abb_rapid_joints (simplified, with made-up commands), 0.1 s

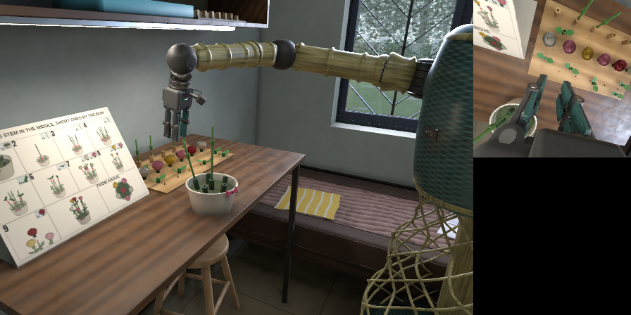R joints 98 35 84 80 -95 -91 78, 908 -222 191, 12 -17 -98, -56 -82 7, 30. Torso joints 612. Camera 839 855 493, -11 -93 -34, -99 11 2
MoveAbsJ [97.9,35.4,83.8,80.3,-95.4,-91.4,78.3], v10, fine, tool0;
g_MoveTo 30.0;
Set_torso [611.8];

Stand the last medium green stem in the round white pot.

MoveAbsJ [97.8,40.3,83.6,82.7,-96.9,-89.7,76.1], v400, fine, tool0;
Set_torso [612.9];
